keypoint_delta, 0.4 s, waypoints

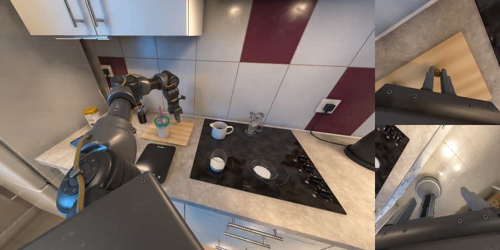R 460 170 -77, 0 100 0, 64 0 -77, 110. L -65 475 712, 14 98 10, 54 1 -84, 16. Base. Head 50 36. Camera 520, 0 59 81, 100 0 0

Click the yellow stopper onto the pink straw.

R500500500 L565511465495500495512500487 B500500500 E500500
